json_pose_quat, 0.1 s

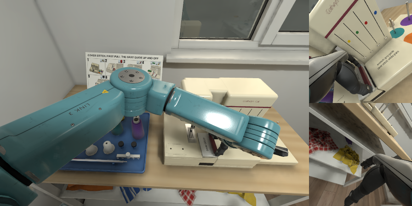R 341 -361 678, 0 0 -100, 100 0 0, 96, tips 15 -12 123, 21 106 124, 4 106 125. L 480 -71 909, -1 3 -100, -94 -35 0, 43, tips 15 -7 125, 15 -85 125, 6 -45 63. Base. Head 22 42. Camera 160 31 1332, 69 28 -67, 38 -93 0
{"right": {"position": [0.341, -0.361, 0.678], "rotation": [0.000, 0.707, 0.707, 0.000], "gripper": 0.096, "thumb": [0.015, -0.012, 0.123], "index": [0.021, 0.106, 0.124], "middle": [0.004, 0.106, 0.125]}, "left": {"position": [0.480, -0.071, 0.909], "rotation": [0.011, -0.821, 0.571, 0.013], "gripper": 0.043, "thumb": [0.015, -0.007, 0.125], "index": [0.015, -0.085, 0.125], "middle": [0.006, -0.045, 0.063]}, "base": [0.000, 0.000, 0.000], "head": [0.386, 0.730]}

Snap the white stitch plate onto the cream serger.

{"left": {"position": [0.480, -0.071, 0.903], "rotation": [0.012, -0.821, 0.571, 0.012], "gripper": 0.028, "thumb": [0.019, -0.041, 0.119], "index": [0.018, -0.052, 0.119]}}
